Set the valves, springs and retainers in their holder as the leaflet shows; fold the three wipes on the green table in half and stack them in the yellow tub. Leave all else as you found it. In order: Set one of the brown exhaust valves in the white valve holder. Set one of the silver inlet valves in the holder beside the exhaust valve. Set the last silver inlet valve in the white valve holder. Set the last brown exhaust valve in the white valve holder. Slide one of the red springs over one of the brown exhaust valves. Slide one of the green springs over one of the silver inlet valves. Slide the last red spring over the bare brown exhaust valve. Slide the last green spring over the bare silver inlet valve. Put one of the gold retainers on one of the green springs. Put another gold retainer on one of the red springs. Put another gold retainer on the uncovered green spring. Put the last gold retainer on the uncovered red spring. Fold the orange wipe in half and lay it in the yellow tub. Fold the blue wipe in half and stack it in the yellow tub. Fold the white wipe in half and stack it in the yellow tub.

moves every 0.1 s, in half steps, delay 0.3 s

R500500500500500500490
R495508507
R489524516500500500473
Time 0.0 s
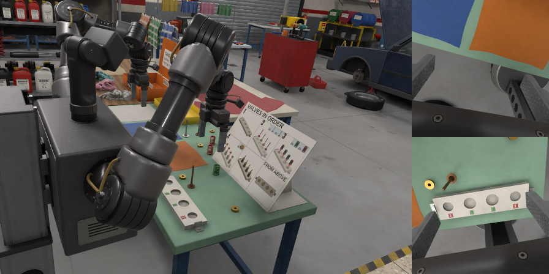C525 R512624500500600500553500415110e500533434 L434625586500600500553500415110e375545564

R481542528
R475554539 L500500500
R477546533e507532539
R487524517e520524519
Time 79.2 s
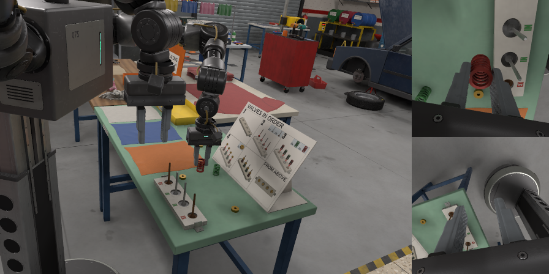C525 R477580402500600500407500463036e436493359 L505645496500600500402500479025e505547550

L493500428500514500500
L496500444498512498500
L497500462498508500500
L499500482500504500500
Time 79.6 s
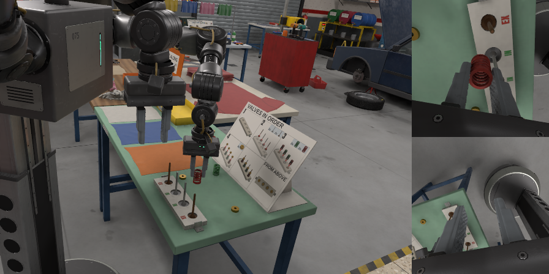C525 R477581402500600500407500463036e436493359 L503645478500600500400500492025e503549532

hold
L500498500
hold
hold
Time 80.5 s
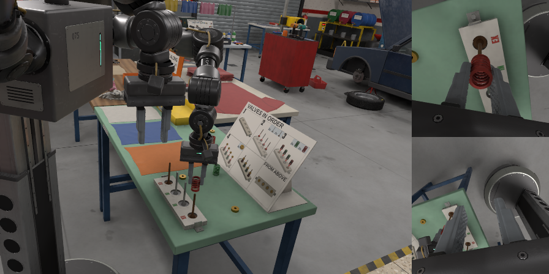C525 R477581402500600500407500463036e436493359 L503645469500600500400500498025e501549523

L500512500
L500510500
L500510500
L500510500
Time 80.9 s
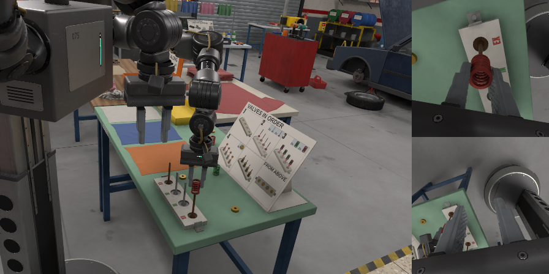C525 R477581402500600500407500463036e436493359 L503648469500600500400500498025e501551523

L498512500
L498512500
L500512500
L500512500
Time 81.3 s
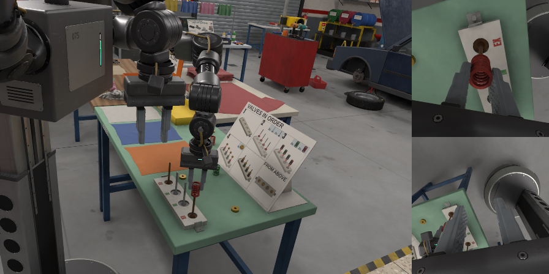C525 R477581402500600500407500463036e436493359 L503650469500600500400500498025e501553523

L500512500e499504494
L500510500e499502494
L500510500e498502500
L500512502
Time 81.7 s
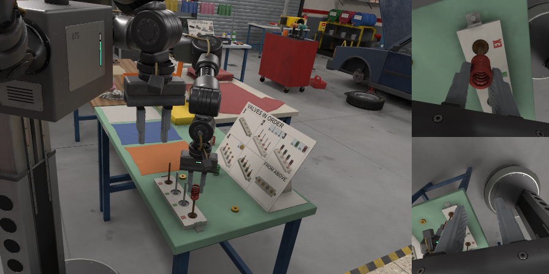C525 R477581402500600500407500463036e436493359 L503653469500600500400500498025e500555522

L500512502
L500512500
L500512500
L498512500
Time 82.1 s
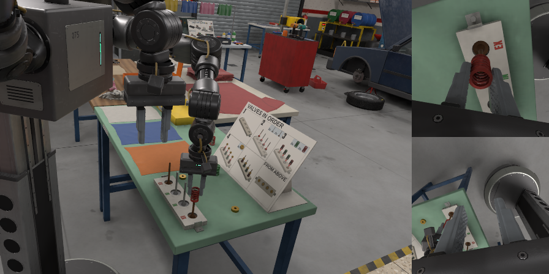C525 R477581402500600500407500463036e436493359 L503655469500600500400500498025e500556522

L500510500
L500510500
L500510500
L498512500
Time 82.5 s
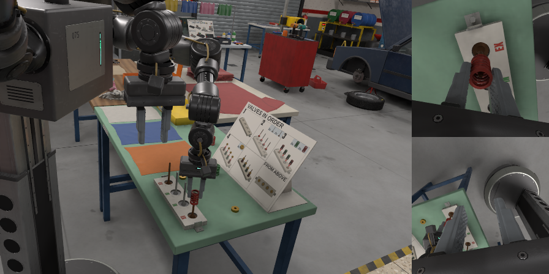C525 R477581402500600500407500463036e436493359 L503658469500600500400500498025e500558521

L500512500
L500512500
L500512502
L500512502
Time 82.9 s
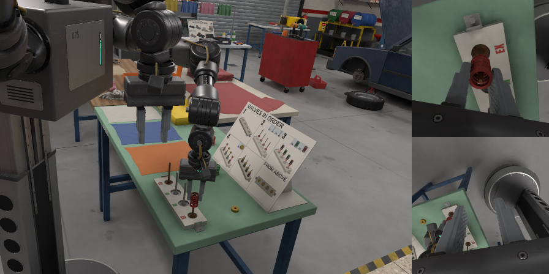C525 R477581402500600500407500463036e436493359 L503660469500600500400500498025e499559521

L500510500
L500510500
L498512500
L500512500
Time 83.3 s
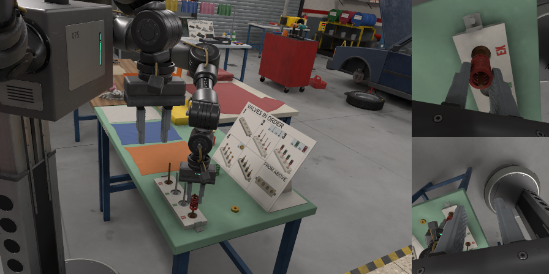C525 R477581402500600500407500463036e436493359 L503663469500600500400500498025e499561521

L500512500
L500510500
L498510500
L500512500
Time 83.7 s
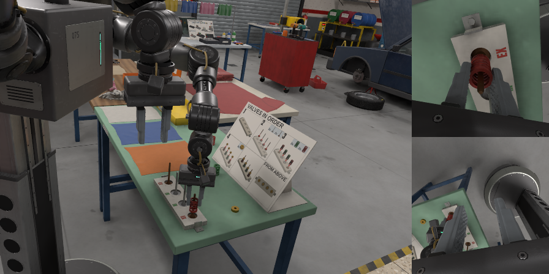C525 R477581402500600500407500463036e436493359 L503665469500600500400500498025e499563520

L500512500
L500510500
L500508500
L500506500
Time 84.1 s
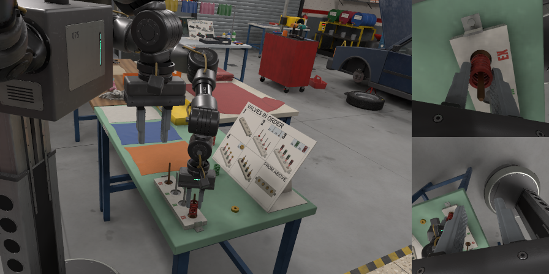C525 R477581402500600500407500463036e436493359 L503668469500600500400500498025e498565520

L498506500
L498506500
L500506500
L500504500
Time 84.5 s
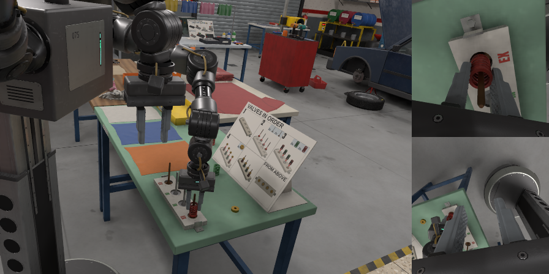C525 R477581402500600500407500463036e436493359 L503670469500600500400500498025e498567520

L500504500
hold
hold
L500502502
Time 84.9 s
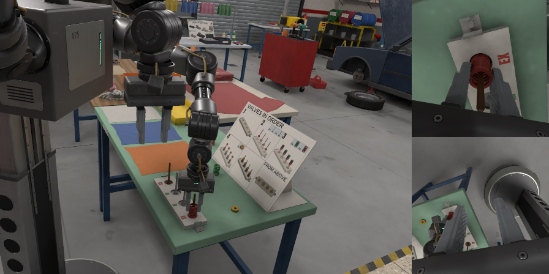C525 R477581402500600500407500463036e436493359 L503671469500600500400500498025e497568519

hold
L500502500
L498502500
L498502500
hold
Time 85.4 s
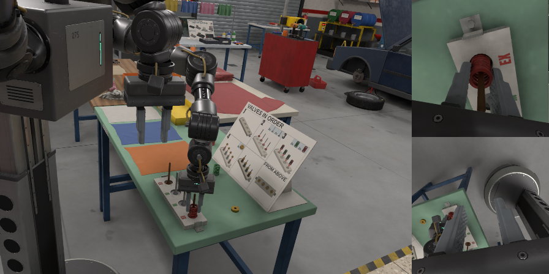C525 R477581402500600500407500463036e436493359 L503671469500600500400500498025e497568519

L500502500
hold
L500500500
hold
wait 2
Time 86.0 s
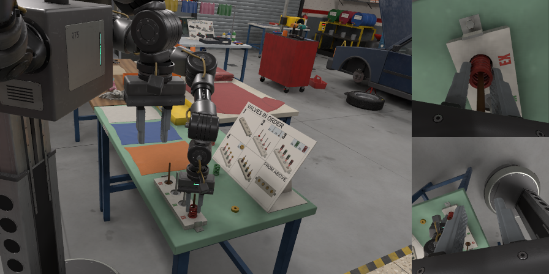C525 R477581402500600500407500463036e436493359 L503672469500600500400500498025e497568519

hold
hold
L500500500500500500519
hold
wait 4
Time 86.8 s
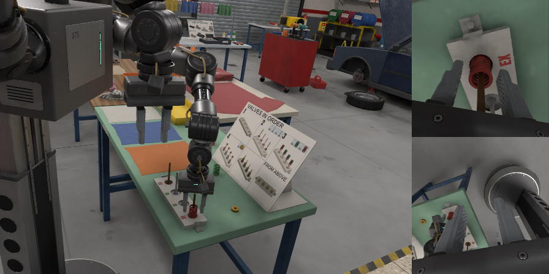C525 R477581402500600500407500463036e436493359 L503672469500600500400500498044e497568519

L500480500
L500458500
L500434500
L498420502
L501418508
L505426517
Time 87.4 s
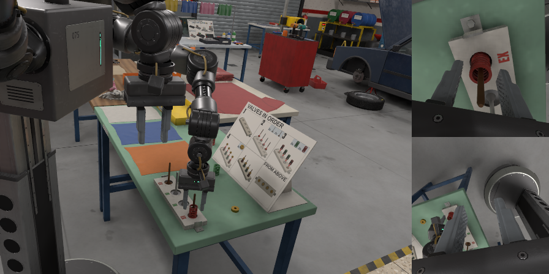C525 R477581402500600500407500463036e436493359 L503668469500600500400500498044e498566520

L511450537500494500500e515460538
L515474560500486500500e517474558
L518492578500484502500
L522500586500484502500
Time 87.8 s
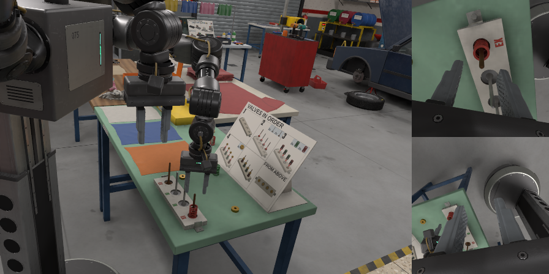C525 R477581402500600500407500463036e436493359 L503652470500600500400500498044e501555524

L524502587500482500500
L522504586500482500500
L522504586500484500500
L522504587500484500500e499494582
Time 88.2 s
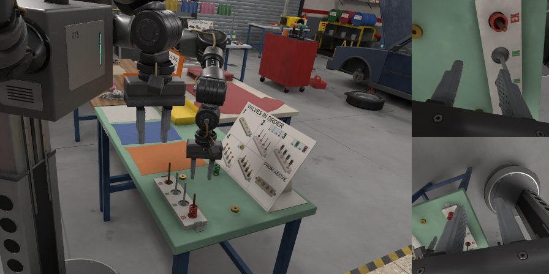C525 R477581402500600500407500463036e436493359 L507649485500600500401500488044e504552539

L522502586500484500500e497492574
L522502587500482500500e495494572
L522504587500482500500
L522504586500484500500
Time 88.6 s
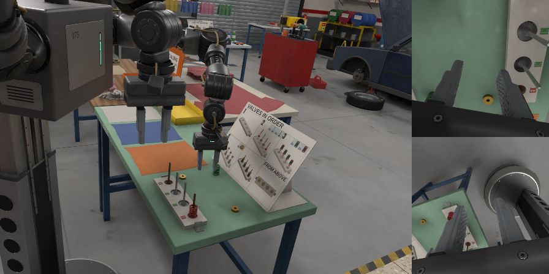C525 R477581402500600500407500463036e436493359 L512649503500600500403500476044e505552556

L522508586500484500500
L521512584502484500500
L520524578502484500500
L517536572500486500500
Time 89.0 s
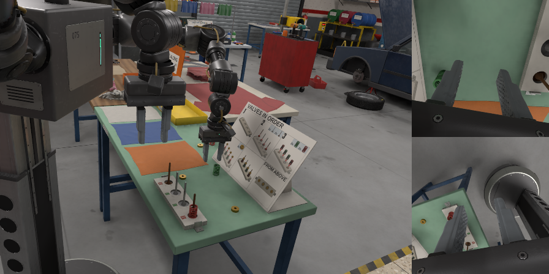C525 R477581402500600500407500463036e436493359 L516650521500600500407500464044e503551572

L516544564500488500500e484522537
L514546556500490500500e487520529
L511536539500492500500
L505524526
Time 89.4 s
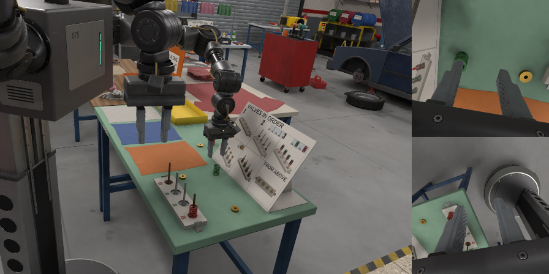C525 R477581402500600500407500463036e436493359 L521655537500600500411500454044e499554584

L502510512
L501504506
hold
hold
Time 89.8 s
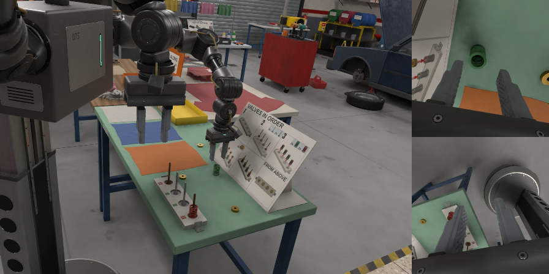C525 R477580403500600500407500463036e435493359 L523662546500600500414500449044e497558588

L500510500
L500520500
L500530500
L502536500
L502538498
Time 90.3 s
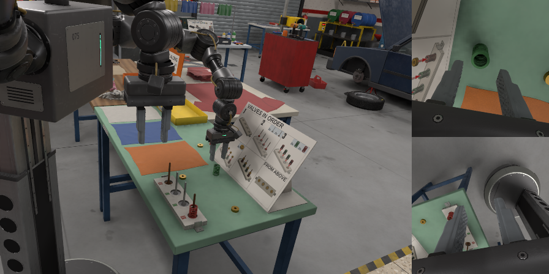C525 R477581402500600500407500463036e435493359 L523664546500600500414500449044e497558589

L500534498
L500526500
L500518500
hold
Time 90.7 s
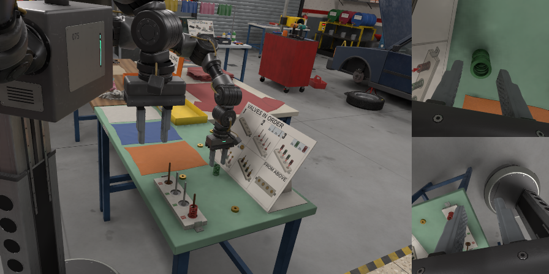C525 R477581402500600500407500463036e435493359 L523671546500600500414500449044e497563587

hold
hold
L500500500500498500460
L500500500500500500460
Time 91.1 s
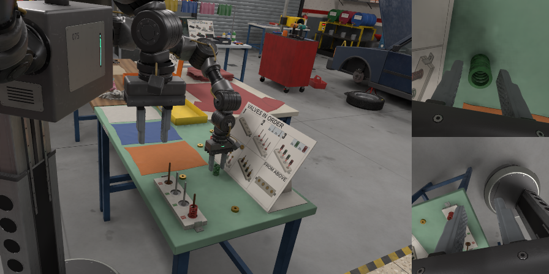C525 R477581402500600500407500463036e435493359 L523675546500600500414500449044e497566586

L500500500500500500460
hold
L500500500500500500471
hold
hold
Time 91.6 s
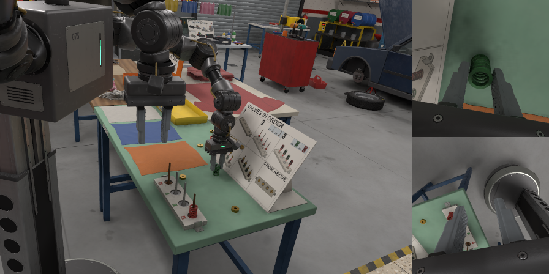C525 R477581402500600500407500463036e435493359 L523675546500600500414500449025e497566586

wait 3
L498480498
L495458497
L490436488e505454505
L483428475500504500500
L478432455500510500500
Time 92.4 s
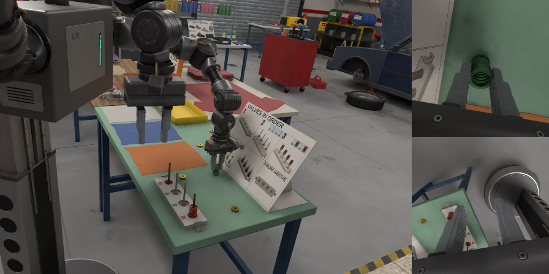C525 R477581402500600500407500463036e435493359 L523674546500600500414500449025e497566586

L471448440500516502500
L469452428500518502500
L466456425500518500500
L466456423500518500500
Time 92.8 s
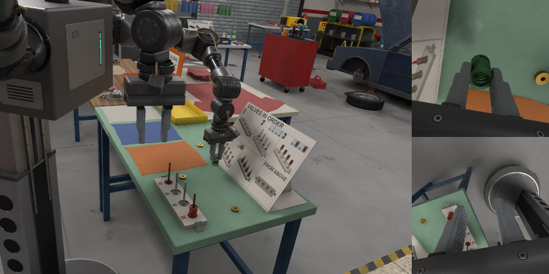C525 R477581403500600500407500463036e436493359 L520660541500600500413500451025e498556587

L466460425500518500500e518472442
L466464423500520500500
L463472421500520500500
L463482417500520502500
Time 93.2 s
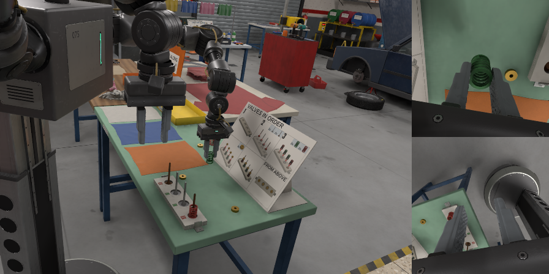C525 R477581402500600500407500463036e436493359 L513651526500600500407500463025e501552578

L462492415500520502500
L462500413500520500500
L462502415500520500500e504502412
L464502423498520500500e500500423
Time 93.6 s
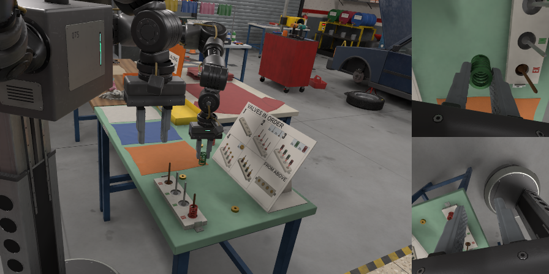C525 R477581402500600500407500463036e436493359 L506645510500600500403500477025e504548564

L467500433498518500500
L476500447498514500500
L483500464500508500500
L492500481500504500500
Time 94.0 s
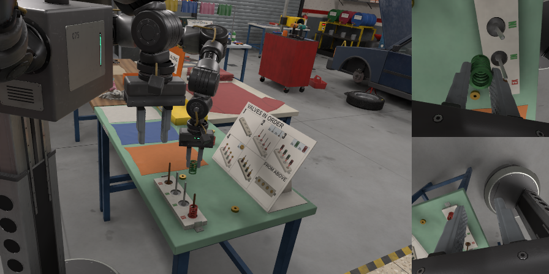C525 R477581402500600500407500463036e436493359 L498645493500600500400500491025e505549546

L497500494
hold
hold
hold
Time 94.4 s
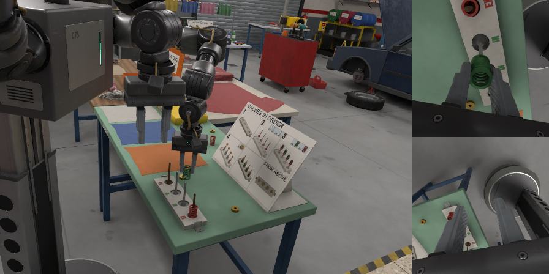C525 R477581402500600500407500463036e436493359 L494645484500600500400500498025e504549538

hold
L500504500
L500510500
L500512500
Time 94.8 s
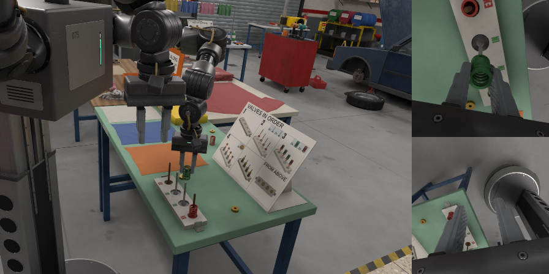C525 R477581402500600500407500463036e436493359 L494645484500600500400500498025e504549538

L500512500
L500512500
L500512500
L500510500
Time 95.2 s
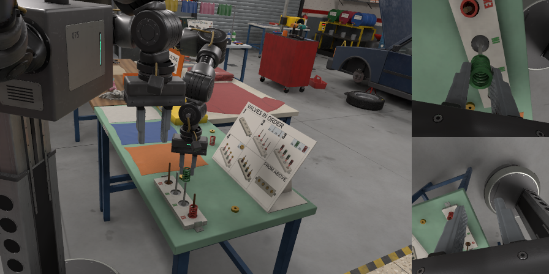C525 R477581402500600500407500463036e436493359 L494647484500600500400500498025e504551538

L498510500
L498512500
L500512500
L500512500
